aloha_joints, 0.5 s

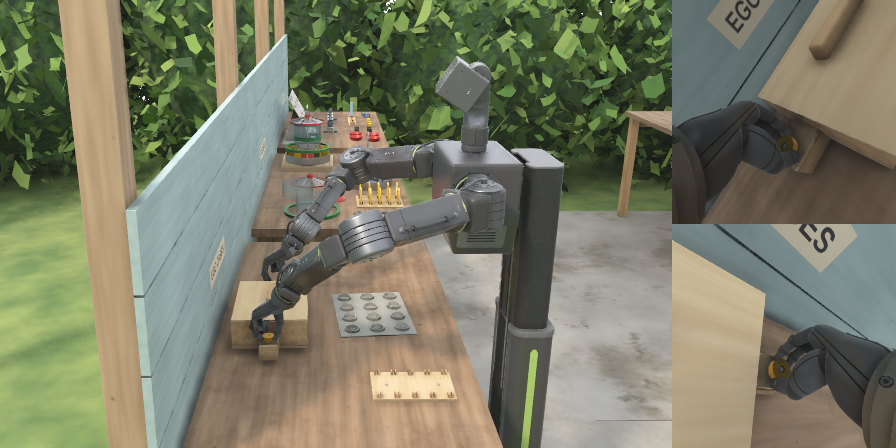R joints 79 42 -110 97 38 -67 102, 562 -216 60, -1 1 -100, 90 -44 -1, 20, tips 11 23 104, 22 56 105, 4 56 104, -8 34 51, -18 33 47. L joints 90 34 -124 94 45 -33 68, 559 118 60, -2 1 -100, -91 41 3, 20, tips 16 -24 104, 20 -55 104, 3 -57 104, -8 -34 52, -17 -33 47. Torso joints 785. Base. Camera 437 1704 882, -3 -95 -32, -100 3 0
[1.563, 0.596, -2.173, 1.646, 0.792, -0.570, 1.186, 0.25, 0.016, -0.024, 0.104, 0.020, -0.055, 0.104, 0.003, -0.057, 0.104, -0.008, -0.034, 0.052, -0.017, -0.033, 0.047, 1.387, 0.728, -1.921, 1.686, 0.663, -1.163, 1.781, 0.25, 0.011, 0.023, 0.104, 0.022, 0.056, 0.105, 0.004, 0.056, 0.104, -0.008, 0.034, 0.051, -0.018, 0.033, 0.047, 0.785, 0.000, 0.000, 0.000]

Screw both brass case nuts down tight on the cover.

[1.633, 0.587, -2.282, 1.593, 1.021, -0.320, 0.816, 0.33, 0.015, -0.020, 0.104, 0.020, -0.057, 0.105, 0.005, -0.058, 0.105, -0.008, -0.034, 0.053, -0.017, -0.033, 0.048, 1.419, 0.643, -1.954, 1.642, 0.739, -1.325, 2.009, 0.33, 0.011, 0.021, 0.104, 0.022, 0.059, 0.105, 0.004, 0.059, 0.105, -0.008, 0.034, 0.053, -0.018, 0.033, 0.048, 0.784, 0.000, 0.000, 0.000]
